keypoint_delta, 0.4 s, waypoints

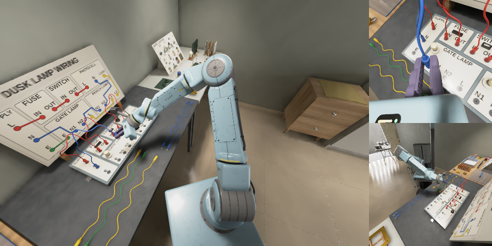R -313 497 359, -81 48 -35, -39 1 92, 12. Base. Camera 678, 0 76 65, 100 0 0

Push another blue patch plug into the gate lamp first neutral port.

R501592488478470513488470494 B500500500
